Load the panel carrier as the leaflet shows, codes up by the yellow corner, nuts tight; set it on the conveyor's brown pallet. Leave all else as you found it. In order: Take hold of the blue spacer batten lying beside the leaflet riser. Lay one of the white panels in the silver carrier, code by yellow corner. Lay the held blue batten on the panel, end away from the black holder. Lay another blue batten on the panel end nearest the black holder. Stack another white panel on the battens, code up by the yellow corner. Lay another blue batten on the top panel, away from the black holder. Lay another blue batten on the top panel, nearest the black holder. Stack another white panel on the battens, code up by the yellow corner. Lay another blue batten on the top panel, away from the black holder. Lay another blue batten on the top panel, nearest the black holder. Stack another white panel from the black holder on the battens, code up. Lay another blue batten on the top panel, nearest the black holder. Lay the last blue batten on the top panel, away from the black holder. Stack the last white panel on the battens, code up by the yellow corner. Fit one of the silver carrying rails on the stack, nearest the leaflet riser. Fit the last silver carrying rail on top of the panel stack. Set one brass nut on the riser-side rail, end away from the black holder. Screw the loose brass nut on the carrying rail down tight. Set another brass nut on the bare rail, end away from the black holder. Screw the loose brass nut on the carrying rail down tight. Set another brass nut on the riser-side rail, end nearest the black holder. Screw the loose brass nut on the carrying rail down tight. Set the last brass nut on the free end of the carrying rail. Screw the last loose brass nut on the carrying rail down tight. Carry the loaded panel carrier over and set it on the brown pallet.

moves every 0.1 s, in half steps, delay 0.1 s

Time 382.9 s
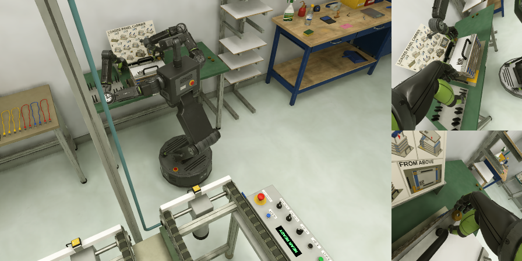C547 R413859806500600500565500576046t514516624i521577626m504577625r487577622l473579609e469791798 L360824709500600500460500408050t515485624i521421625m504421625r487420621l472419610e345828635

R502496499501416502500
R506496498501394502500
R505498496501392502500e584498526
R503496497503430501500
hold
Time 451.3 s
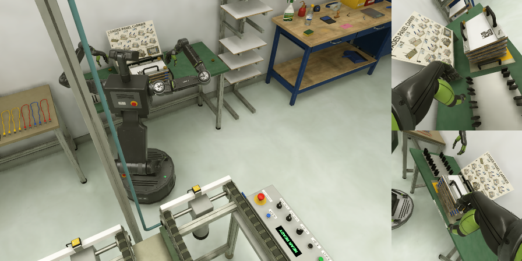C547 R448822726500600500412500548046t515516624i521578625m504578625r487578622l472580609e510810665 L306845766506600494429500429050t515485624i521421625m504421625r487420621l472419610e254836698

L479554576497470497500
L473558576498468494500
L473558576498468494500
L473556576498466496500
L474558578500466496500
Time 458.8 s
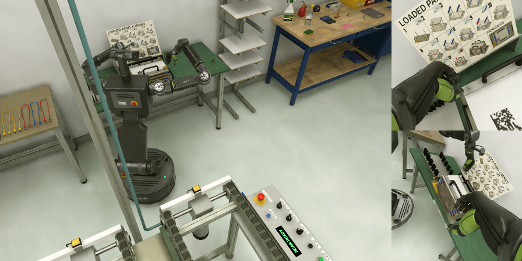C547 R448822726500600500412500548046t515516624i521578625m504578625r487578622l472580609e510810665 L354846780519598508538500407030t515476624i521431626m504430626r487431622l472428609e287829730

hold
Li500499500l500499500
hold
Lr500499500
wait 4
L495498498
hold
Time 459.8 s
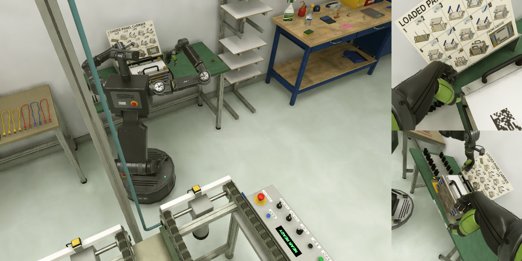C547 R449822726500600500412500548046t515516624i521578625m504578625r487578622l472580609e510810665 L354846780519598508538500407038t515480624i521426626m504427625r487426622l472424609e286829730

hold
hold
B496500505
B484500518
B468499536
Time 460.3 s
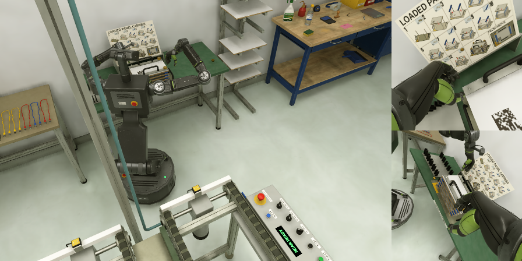C547 R447822727500600500411500546046t515516624i521578625m504578625r487578622l472580609e509810665 L351847778519598507540499408038t515480624i521426626m504427625r487426622l472424609e284829725

B456498551
B449497559
B447497559
B454497552
B467498538
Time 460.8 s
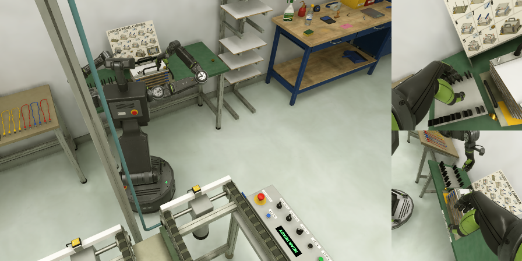C547 R430821710500600501404500527046t515516624i521578625m504578625r487578622l472580609e504810666 L326845741517598512557500418038t515480624i521426626m504427625r487426622l472424609e271829679

B484499520
hold
hold
hold
hold
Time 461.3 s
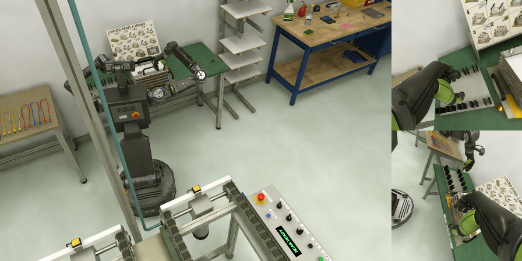C547 R428822711500600500403500524046t515516624i521578625m504578625r487578622l472580609e503810666 L323847738517598512560499420038t515480624i521426626m504427625r487426622l472424609e270829672

hold
hold
hold
hold
hold
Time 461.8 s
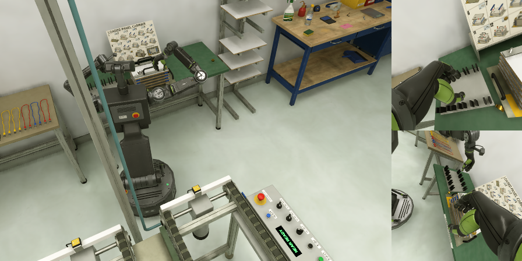C547 R428822710500600500403500524046t515516624i521578625m504578625r487578622l472580609e503810666 L323846737517598512560500420038t515480624i521426626m504427625r487426622l472424609e270829672

L506504493496516506500
L514510488493532514500
L518518486492544518500
L521524487491550521500
L521526489492552523500
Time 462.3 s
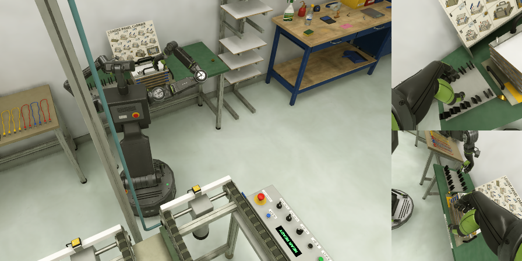C547 R428822709500600500403500524046t515516624i521578625m504578625r487578622l472580609e503810666 L326850735506600503534501406038t515480624i521426626m504427625r487426622l472424609e270829671

L521526489495554524500
L521526487497554525500
L523526486499554524500
L522528485501554523500e493500494
L522528485505554524500
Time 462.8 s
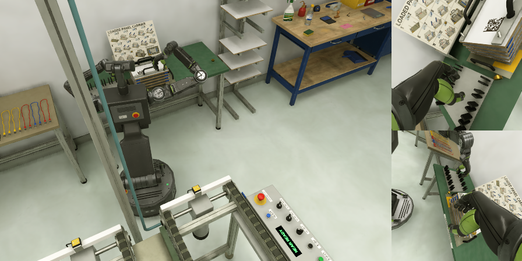C547 R428822710500600500403500524046t515516624i521578625m504578625r487578622l472580609e503810666 L332858732483599503482500402038t515480624i521426626m504427625r487426622l472424609e270830671

L519526483508552525500
L519528483509554522500
L519528483513554521500
L518528482515554520500
L517528482517554519500
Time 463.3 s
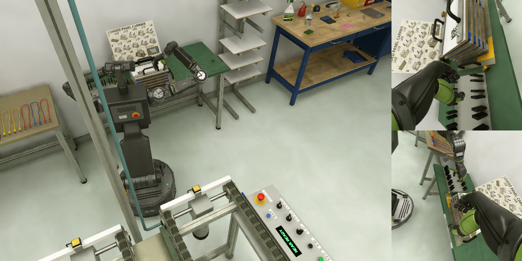C547 R428822710500600500403500524046t515516624i521578625m504578625r487578622l472580609e503810666 L337866729469591526436500423038t515480624i521426626m504427625r487426622l472424609e267833668

L517528482518554517500
L517528482519552514500
L516530481521554513500e476510467
L514530481524554510500e473510461
L513528484525554507500e472510459
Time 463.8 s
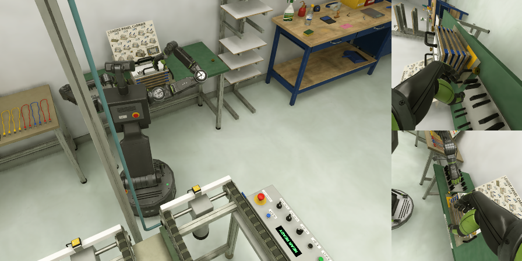C547 R428822710500600500403500524046t515516624i521578625m504578625r487578622l472580609e503810666 L342874725479579557407501464038t515480624i521426626m504427625r487426622l472424609e261837659

L513530484524554505500e476506462
L513530484524554505500
L511530485524552501500
L511528485523552499500
L510522487521544498500
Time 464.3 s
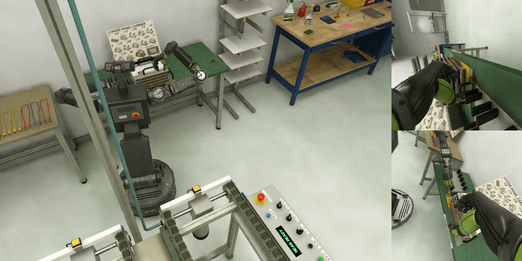C547 R428822710500600500403500524046t515516624i521578625m504578625r487578622l472580609e503810666 L347882722511564576401500514038t515480624i521427626m504427625r487426622l472424609e255835651

L506516493516534496500
L501508497510518498500
hold
hold
hold
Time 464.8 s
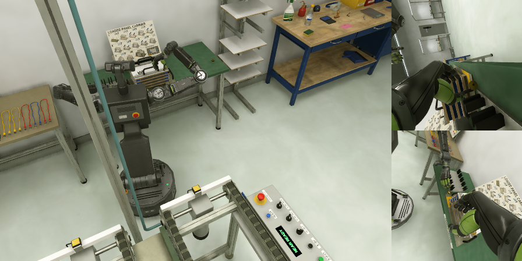C547 R428822710500600500403500524046t515516624i521578625m504578625r487578622l472580609e503810666 L348884721523557579404500528038t515480624i521427626m504427625r487426622l472424609e255828653

hold
hold
L502498499
hold
L501498497
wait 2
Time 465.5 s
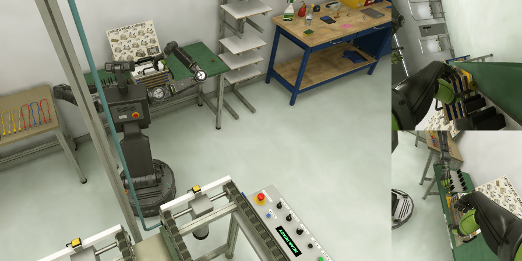C547 R428822710500600500403500524046t515516624i521578625m504578625r487578622l472580609e503810666 L349884722523557579404500529038t515480624i521427626m504427625r487426622l472424609e255828653

L504510505499506498500
L506524515499508498500
L503528527500506500500
L503530523498508501500e547450552
L503526518500508500500
